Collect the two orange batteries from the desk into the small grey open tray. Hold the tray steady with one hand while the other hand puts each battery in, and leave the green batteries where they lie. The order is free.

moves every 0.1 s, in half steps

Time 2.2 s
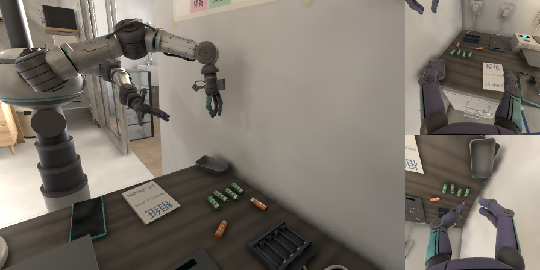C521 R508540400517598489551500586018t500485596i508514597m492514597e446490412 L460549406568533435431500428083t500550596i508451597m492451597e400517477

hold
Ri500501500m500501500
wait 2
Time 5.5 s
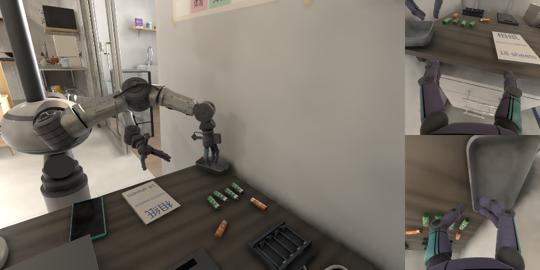C521 R508583401517598489551500586019t500484596i508515597m492515597e446530412 L460588406568533435431500427083t500550596i508451597m492451597e400556477

R500536500
R500528500
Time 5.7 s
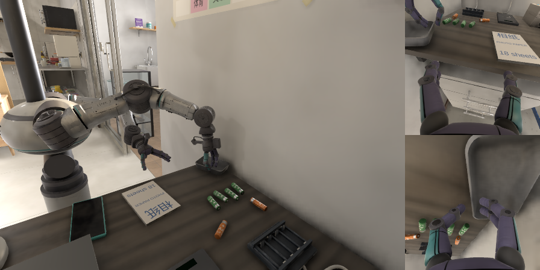C521 R508587401517598489551500586019t500484596i508515597m492515597e447532413 L460588406568533435431500427083t500550596i508451597m492451597e400556477

R500520500
R500512500
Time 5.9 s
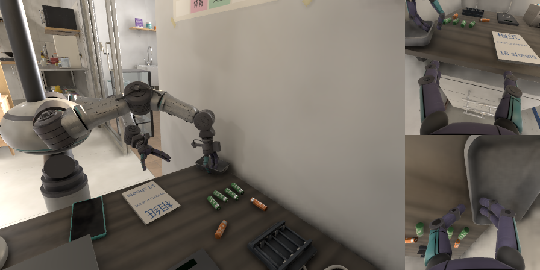C521 R508589401517598489551500586019t500484596i508515597m492515597e447533413 L460588406568533435431500427083t500550596i508451597m492451597e400556477

hold
hold
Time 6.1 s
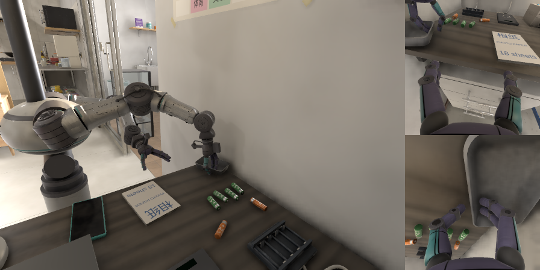C521 R508590401517598489551500586019t500484596i508515597m492515597e447534413 L460588406568533435431500427083t500550596i508451597m492451597e400556477

hold
Rt500503500i500496500m500496500
Rt500505500i500495500m500495500
Ri500495500m500495500
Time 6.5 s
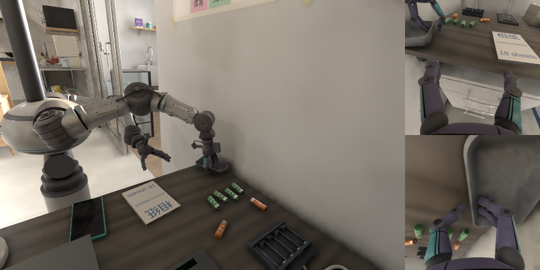C521 R508590401517598489551500586016t500486596i508513597m492513597e447534413 L460588406568533435431500427083t500550596i508451597m492451597e400557477

Rt500505500i500494500m500494500
Rt500505500i500494500m500494500
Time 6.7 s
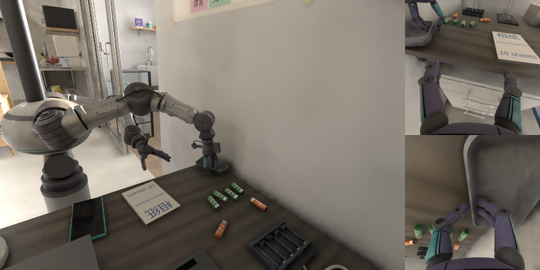C521 R508590401517598489551500586009t500489596i508510597m492510597e447534413 L460588406568533435431500427083t500550596i508451597m492451597e400557477

Rt500505500i500494500m500494500
Rt500505500i500494500m500494500
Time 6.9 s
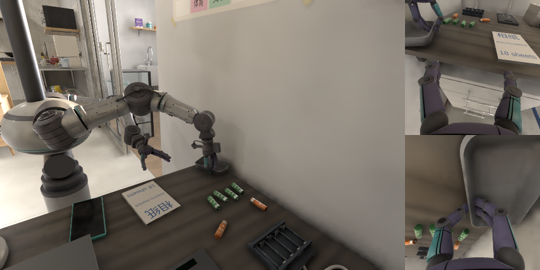C521 R508590401517598489551500586003t500492596i508506597m492506597e447534413 L460588406568533435431500427083t500550596i508451597m492451597e400557477

Ri500498499
Rt500504498i500496498m500497498
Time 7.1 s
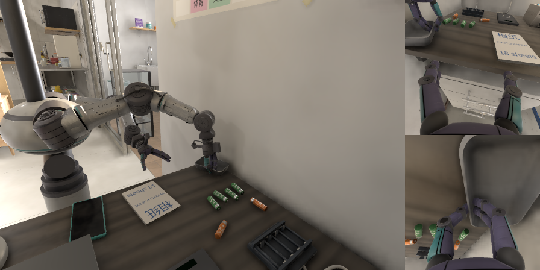C521 R508590401518598489551500586001t500493597i508506598m492505598e447534413 L460588406568533435431500427083t500550596i508451597m492451597e400557477

Rt500508495i500493496m500494496
Rt500511493i500491495m500492495
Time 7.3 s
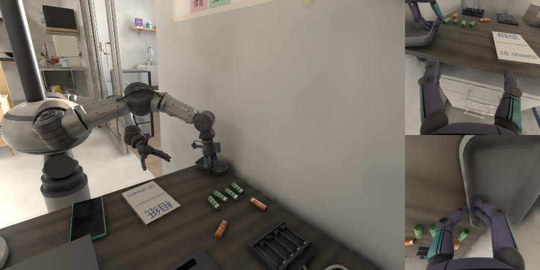C521 R508590401517598489551500586000t500494596i508505597m492504597e447534413 L460588406568533435431500427083t500550596i508451597m492451597e400557477

hold
R498500498t500511495
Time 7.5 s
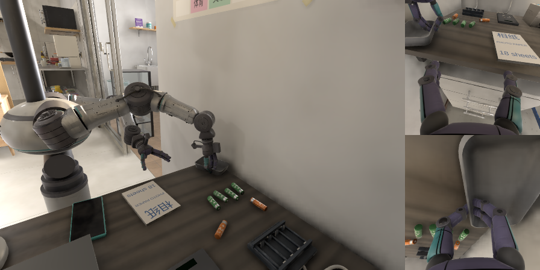C521 R508590401517598489551500586000t500494595i508504596m492504596e447534413 L460588406568533435431500427083t500550596i508451597m492451597e400557477

R493500497i500492497m500493497
R484498493500502498500
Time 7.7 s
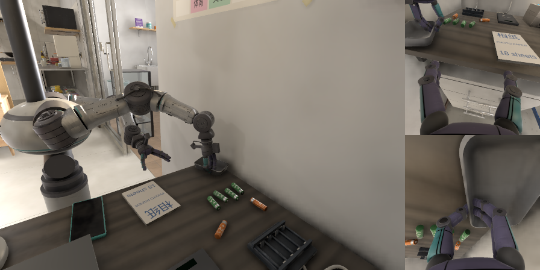C521 R507590400518598489551500586000t500494596i508505597m492504596e447533413 L460588406568533435431500427083t500550596i508451597m492451597e400557477

R473498489500504498500
R464498483500506500500
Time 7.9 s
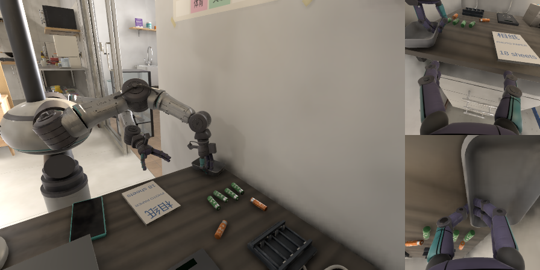C521 R504590399518598489552500585000t500494596i508505597m492504597e445531415 L460588406568533435431500427083t500550596i508451597m492451597e400557477

R457498478500508500500
R450500477500510500500
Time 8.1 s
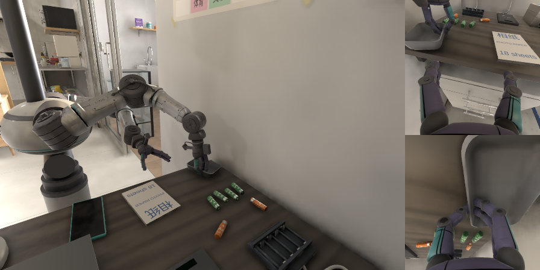C521 R499590396518598488555500583000t500494596i508505597m492504597e442528416 L460588406568533435431500427083t500550596i508451597m492451597e400557477

R448500476500510500500e475470507
R450500476500510500500e478470502
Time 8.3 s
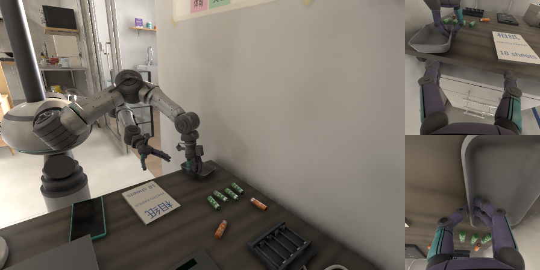C521 R493590394517598488558500581000t500494596i508505597m492504597e440525417 L460588406568533435431500427083t500550596i508451597m492451597e400557477

R450500476500510502500
R450500476500510502500
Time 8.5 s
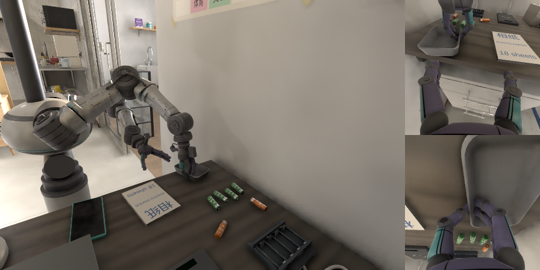C521 R488590391516598487561500579000t500494596i508505597m492504597e437522418 L460588406568533435431500427083t500550596i508451597m492451597e400556477

R450500476500510500500
R450500476500510500500
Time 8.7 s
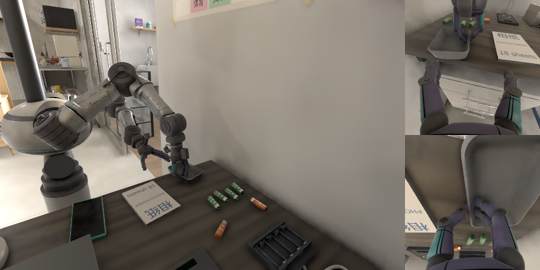C521 R482590388516598487564500576000t500494596i508505597m492504597e435519418 L460588406568533435431500427083t500550596i508451597m492451597e400557477

R450500477498508500500
R457500478498508500500
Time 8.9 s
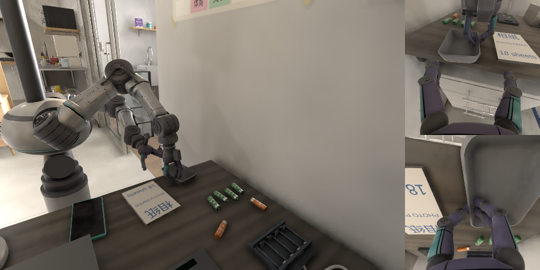C521 R477590386515598486567500574000t500494596i508505597m492504597e433517418 L460588406568533435431500427083t500550596i508451597m492451597e400557477

R464500483500506500500
R473500487500504500500
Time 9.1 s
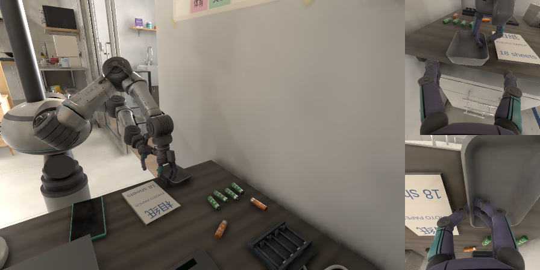C521 R473590384515598486568500573000t500494596i508505597m492504597e431516418 L460588406568533435431500427083t500550596i508451597m492451597e400557477

R482500491e496488491
R491500496500502500500
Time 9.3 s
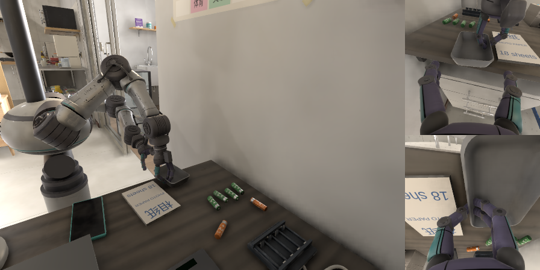C521 R472590383515598486569500573000t500494596i508505597m492504597e431514417 L460588406568533435431500427083t500550596i508451597m492451597e400557477

hold
R500500500
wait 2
Rt500505497i500495498m500496498
Rt500501500i500499500m500499500
Rt500499500i500501500m500501500
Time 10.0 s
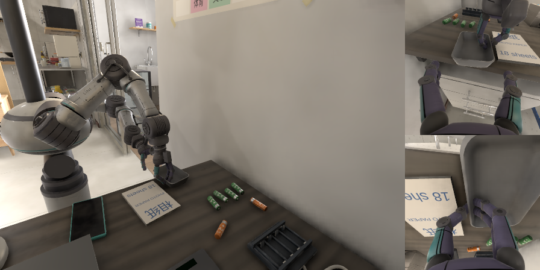C521 R471590383515598486569500572002t500493596i508506597m492505597e431514417 L460588406568533435431500427083t500550596i508451597m492451597e400557477

hold
Rt500499500i500501500m500501500
Ri500502500m500502500
Rt500495500i500506500m500505500
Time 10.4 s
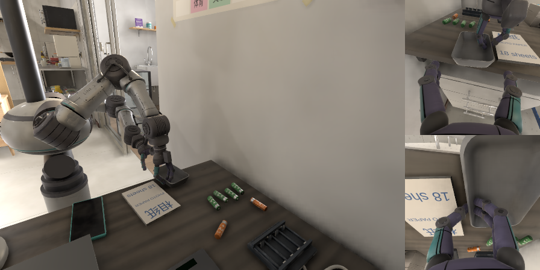C521 R471590383515598486569500572004t500492596i508507597m492506597e431514417 L460588406568533435431500427083t500550596i508451597m492451597e400557477

Rt500492500i500508500m500509500
Ri500507500
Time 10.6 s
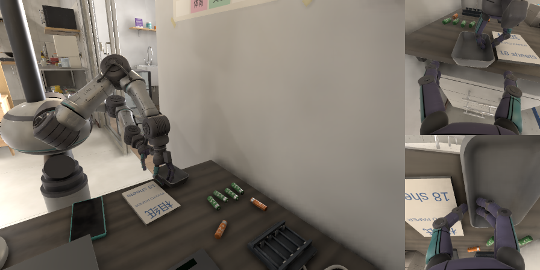C521 R471590383515598486569500572014t500487596i508512597m492511597e431514417 L460588406568533435431500427083t500550596i508451597m492451597e400557477

hold
Rm500503500
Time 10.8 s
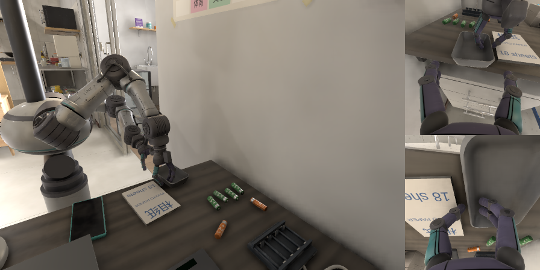C521 R472590383515598485569500572019t500484596i508515597m492514597e431514417 L460588406568533435431500427083t500550596i508451597m492451597e400557477

hold
R500494500
R500484500
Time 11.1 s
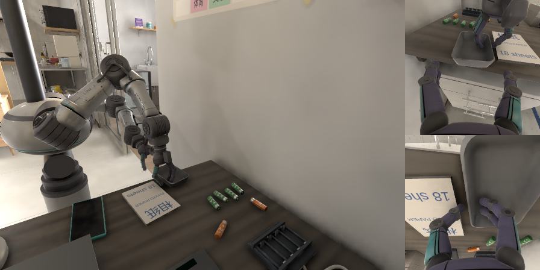C521 R472590383515598485569500572020t500484596i508515597m492515597e430514417 L460588406568533435431500427083t500550596i508451597m492451597e400557477

R503470495502504502500
R510454488505512505500
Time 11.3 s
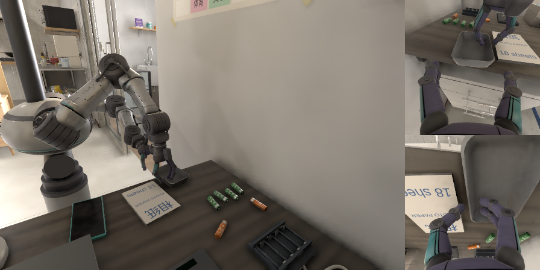C521 R472587383515598486570500571020t500484596i508515597m492515597e429513417 L460588406568533435431500427083t500550596i508451597m492451597e400557477

R523452475512526508500
R538462457520542510500
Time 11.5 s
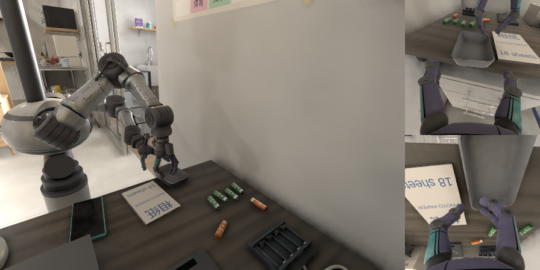C521 R474581380511599489576499565020t500484596i508515597m492515597e431513415 L460588406568533435431500427083t500550596i508451597m492451597e400557477

R550474445529552510500
R555484440530556508500
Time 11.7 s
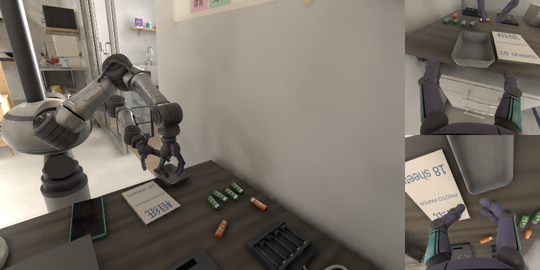C521 R480578375505600498587496548020t500484596i508515597m492515597e438514408 L460588406568533435431500427083t500550596i508451597m492451597e400557477

R555494438531558504500
R556498435533558501500e547522403
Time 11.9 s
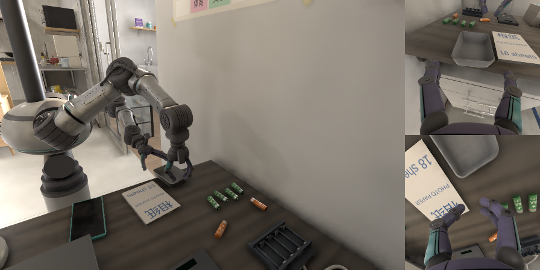C521 R486577368504600509596494527020t500484596i508515597m492515597e444516399 L460588406568533435431500427083t500550596i508451597m492451597e400557477

R556498435534558497500e539526400
R557500437533558493500e527530405
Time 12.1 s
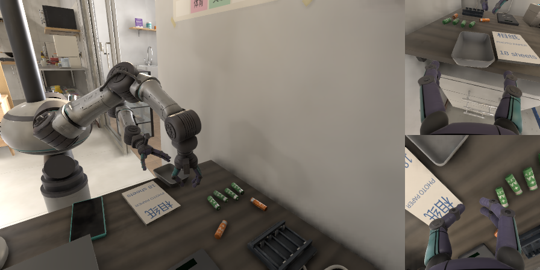C521 R492577361508598520599491505020t500484596i508515597m492515597e449519388 L460588406568533435431500427083t500550596i508451597m492451597e400557477

R555500438531556490500
R555500438530556486500
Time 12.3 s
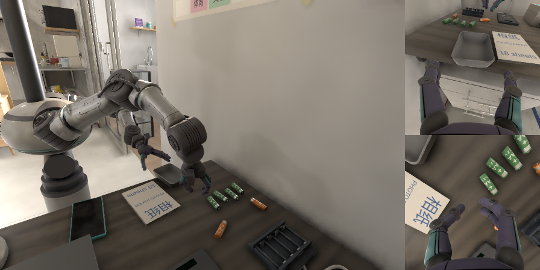C521 R498577354516594529598488482020t500484596i508515597m492515597e451523378 L460588406568533435431500427083t500550596i508451597m492451597e400557477

R555500440527556482500
R552500442525552481500
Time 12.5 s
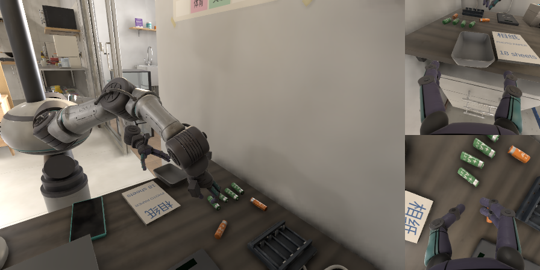C521 R504577348529589534591485461020t500484596i508515597m492515597e451527370 L460588406568533435431500427083t500550596i508451597m492451597e400557477

R541500453519544484500
R530500467514532487500
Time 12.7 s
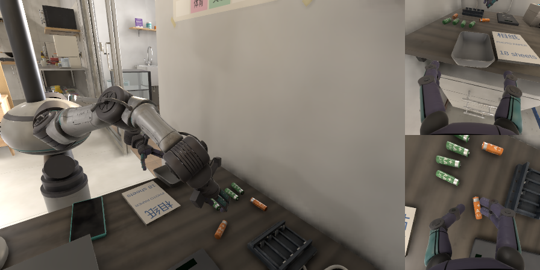C521 R509578342540585535582484444020t500484596i508515597m492515597e451530364 L460588406568533435431500427083t500550596i508451597m492451597e400557477

R519498482506518491500
R507498493
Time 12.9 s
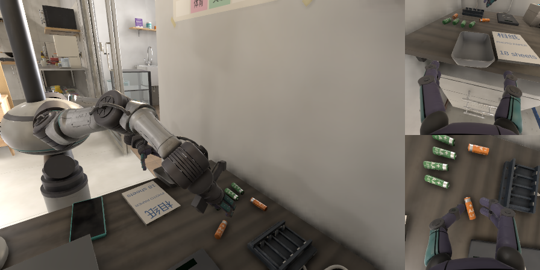C521 R511577340546582534576483438020t500484596i508515597m492515597e451532362 L460588406568533435431500427083t500550596i508451597m492451597e400557477

R500500498
R498500500500500500500
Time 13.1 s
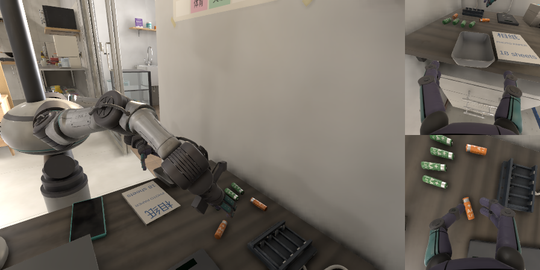C521 R511578340547582534576482438020t500484596i508515597m492515597e451532362 L460588406568533435431500427083t500550596i508451597m492451597e400557477

hold
R500506500t500497500i500503500m500503500 L502500498
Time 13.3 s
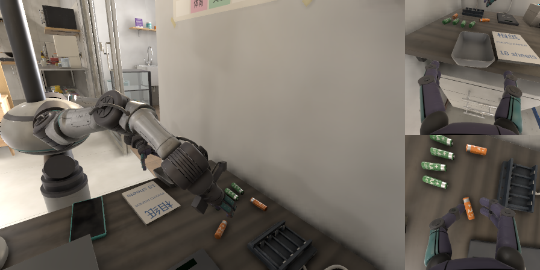C521 R511578340547582534576482437020t500484596i508515597m492515597e451531362 L460588406568533435431500427083t500550596i508451597m492451597e400557477

R500516500t500495500i500505500m500504500 L507502493500502498500
R500532500t500496500m500504500 L515506485500504500500
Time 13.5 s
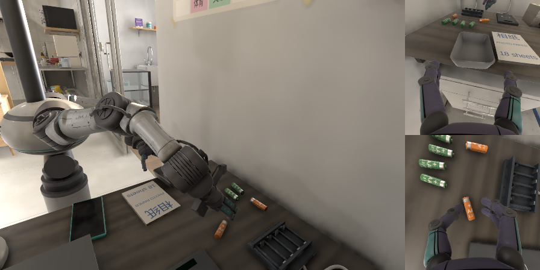C521 R512580340547582534576482438026t500481596i508518597m492518597e451532362 L461588405568532434430500428083t500550596i508451597m492451597e400557476

R498548502 L524506479500504500500
R498552500500502500500 L528506476
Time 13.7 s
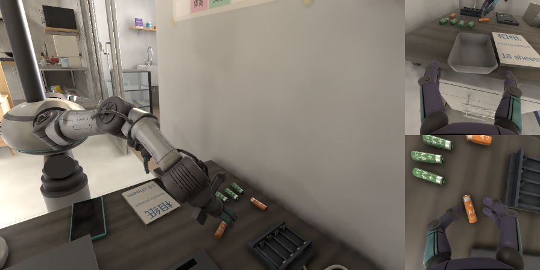C521 R511586340547582534576482437029t500480596i508520597m492519597e452535362 L464589403567532433429500429083t500550596i508451597m492451597e401558473

R498542500 L525504474
R500528500 L520502478
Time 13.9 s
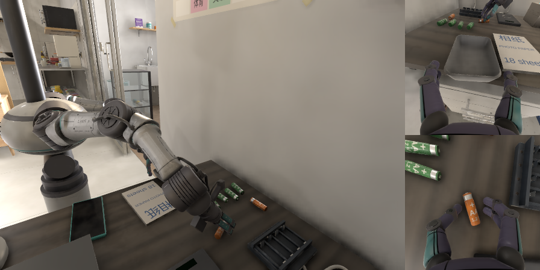C521 R511590340547582533576483437029t500480596i508520597m492520597e453537362 L467590400567532433429500429083t500550596i508451597m492451597e402558468

R500518500 L513502485
R500508500 L509502492
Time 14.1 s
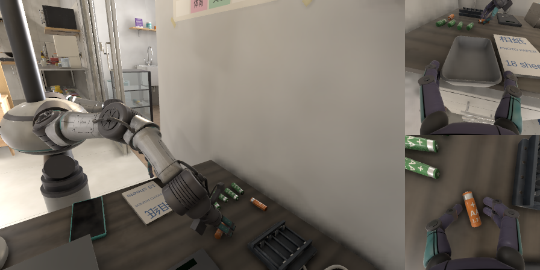C521 R511591340547582533576482437028t500480596i508520597m492520597e453538362 L468590399567532433429500429083t500550596i508451597m492451597e403559466

hold
hold
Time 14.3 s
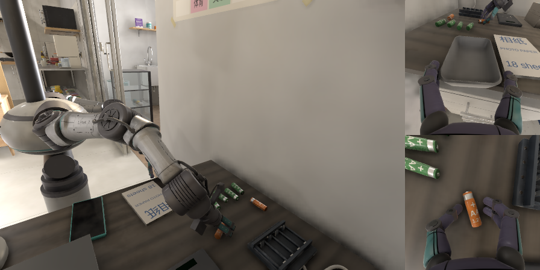C521 R511591340547582534576483437028t500480596i508520597m492520597e453538362 L468590398567532433429500429083t500550596i508451597m492451597e403559465

hold
Rt500503501i500496500m500496500 Lt500496500i500504500m500504500
R500502500t500504501i500494500m500495500 Lt500495500i500505500m500505500
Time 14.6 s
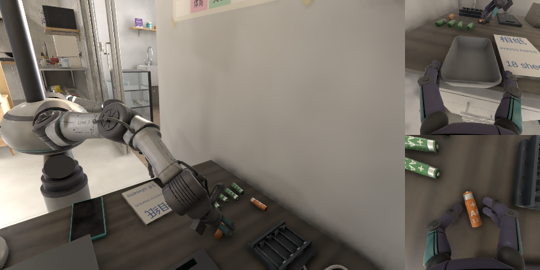C521 R511591340547582534576483437026t500481596i508518597m492518597e453538362 L468590398567532433429500429083t500548596i508453597m492453597e403559465

Rt500505500m500495500 Lt500495500i500505500m500505500
Rt500506500i500494500m500495500 Lt500496500i500504500m500504500
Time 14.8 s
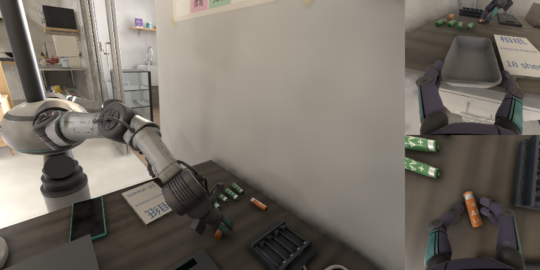C521 R511591340547582534576483437021t500483596i508515597m492515597e453538362 L468590398567532433429500429077t500545596i508456597m492456597e403559465

Rt500506500i500494500m500495500 Lt500496500i500504500m500504500
Rt500505500i500494500m500495500 Li500504500m500504500
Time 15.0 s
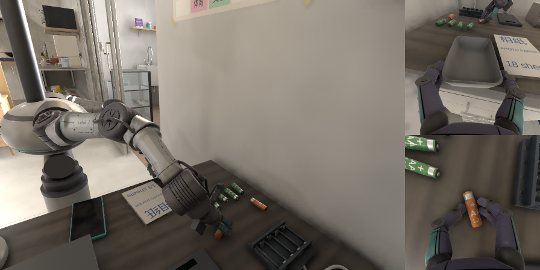C521 R511591340547582534576483437014t500487596i508511597m492512597e453538362 L468590398567532433429500429073t500542596i508458597m492459597e403559465

Rt500505500i500494500m500495500 Lt500501500i500499500m500504500
Rt500506500i500494500m500494500 Lt500503500i500499500m500504500
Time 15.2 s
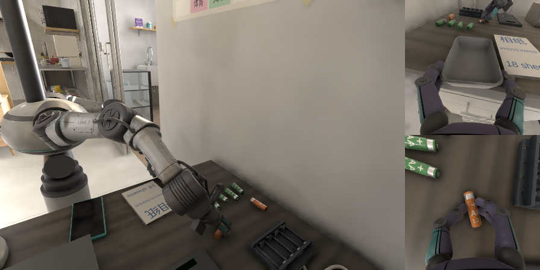C521 R511591340547582533576483437010t500488596i508508597m492511597e453538362 L468590398567532433429500429073t500543596i508457597m492461597e403559465

Rt500501500i500494500m500499500 Lm500504500
Rt500502499i500495499m500497499 Lt500495501i500504501m500501500
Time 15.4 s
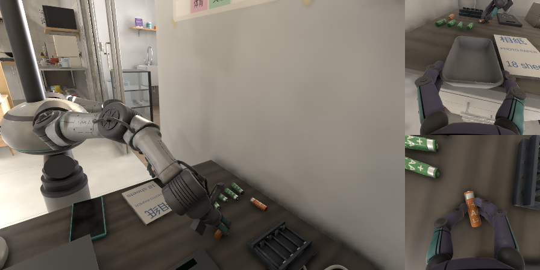C521 R511591340547582533575482437009t500488597i508507598m492511598e453538362 L468590398567532433429500429075t500545596i508457597m492462597e403559465

Rt500507497i500496497m500494497 Lt500488502i500508502m500503501
R500500500t500511495i500494496m500491496 Lt500484502i500511502m500508501
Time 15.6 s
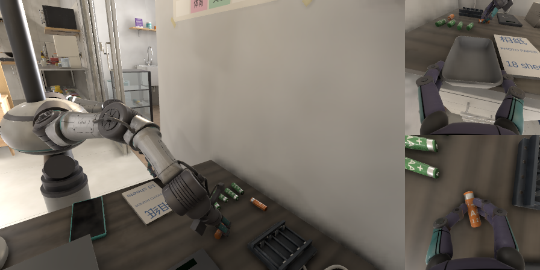C521 R511591340547582533575482437008t500489596i508506597m492510597e453538362 L468590398567532433429500429069t500540597i508458597m492461597e403559465

R500492500t500514494i500492496m500490496 Lt500489501i500511501m500510501
R498480500t500511495i500493497m500492497 Li500512501m500511501
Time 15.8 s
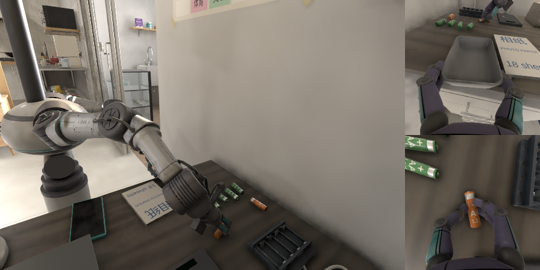C521 R511590340547582533576482437007t500490596i508506597m492510597e453538362 L468590398567532433429500429067t500539597i508459597m492462597e403559465

R494464509t500509497i500494498m500493498 Li500512501
R486454521502502502500e490448522
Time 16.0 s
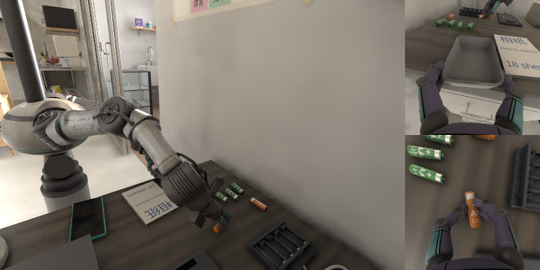C521 R510586341547582533575483437007t500490596i508506597m492510597e453535363 L468590398567532433429500429067t500539597i508460597m492463597e403559465

R472458542504506501500
R458470562505508503500t500509496m500492497
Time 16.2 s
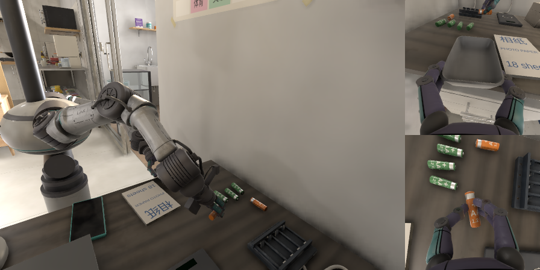C521 R507582347547581534574484434007t500490596i508506597m492510597e451527367 L468590398567532433429500429067t500539597i508460597m492463597e403559465

R448482574503508504500
R443492579505508503500
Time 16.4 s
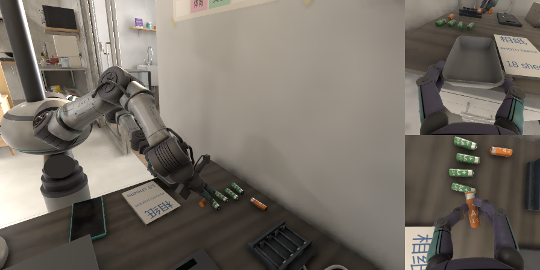C521 R501580355547582533572486432007t500490596i508506597m492510597e449520375 L468590398567532433429500429067t500539597i508460597m492463597e403559465

R441498581507510505500
R442500583507510505500e463456557
